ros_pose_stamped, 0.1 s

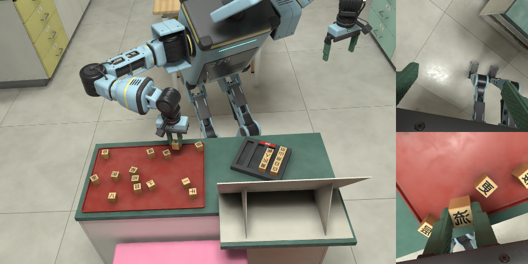R 382 -376 92, -1 0 -100, -56 -83 1, 25. L 413 312 282, 0 0 -100, 0 -100 0, 110. Base. Camera 1286 -592 1056, -67 23 -71, 40 91 -8
right_pose: {position: {x: 0.3820, y: -0.3757, z: 0.0919}, orientation: {x: 0.956, y: -0.292, z: -0.006, w: 0.003}}
right_gripper: {position: 0.0250}
left_pose: {position: {x: 0.4132, y: 0.3115, z: 0.2816}, orientation: {x: -1.000, y: -0.001, z: 0.000, w: 0.001}}
left_gripper: {position: 0.1100}
base: {forward: 0.0000, left: 0.0000, turn_left: 0.000}

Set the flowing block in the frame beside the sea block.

right_pose: {position: {x: 0.4078, y: -0.3149, z: 0.0920}, orientation: {x: 0.949, y: -0.315, z: -0.004, w: 0.003}}
right_gripper: {position: 0.0000}
left_pose: {position: {x: 0.4133, y: 0.3118, z: 0.2815}, orientation: {x: -1.000, y: -0.001, z: 0.000, w: 0.000}}
base: {forward: 0.0000, left: -0.0002, turn_left: 0.000}
